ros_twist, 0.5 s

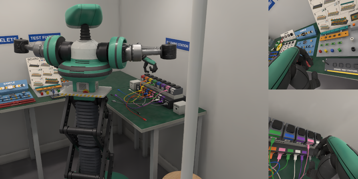R 377 -359 250, 0 0 -100, 26 -97 0, 8, tips 18 30 107, 18 64 108, 6 44 74, -10 40 66, -21 39 60. L 375 360 247, -1 1 -100, -25 -97 0, 8, tips 18 -31 107, 18 -64 108, 6 -44 75, -10 -40 66, -21 -39 59. Base. Camera -1492 -573 763, 93 17 -32, 18 -98 0

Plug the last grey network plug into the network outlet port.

right_twist: {linear: {x: 0.000, y: 0.000, z: 0.000}, angular: {x: 0.00, y: 0.00, z: 0.00}}
right_gripper: {position: 0.008}
right_thumb: {thumb_x: 0.000, thumb_y: 0.000, thumb_z: 0.000}
right_index: {index_x: 0.000, index_y: 0.000, index_z: 0.000}
right_middle: {middle_x: 0.000, middle_y: 0.000, middle_z: 0.000}
right_ring: {ring_x: 0.000, ring_y: 0.000, ring_z: 0.000}
right_little: {little_x: 0.000, little_y: 0.000, little_z: 0.000}
left_twist: {linear: {x: 0.000, y: 0.000, z: 0.000}, angular: {x: 0.00, y: 0.00, z: 0.00}}
left_gripper: {position: 0.009}
left_thumb: {thumb_x: 0.000, thumb_y: 0.000, thumb_z: 0.000}
left_index: {index_x: 0.000, index_y: 0.000, index_z: 0.000}
left_middle: {middle_x: 0.000, middle_y: 0.000, middle_z: 0.000}
left_ring: {ring_x: 0.000, ring_y: 0.000, ring_z: 0.000}
left_little: {little_x: 0.000, little_y: 0.000, little_z: 0.000}
cmd_vel: {linear: {x: 0.001, y: -0.007}, angular: {z: 0.117}}
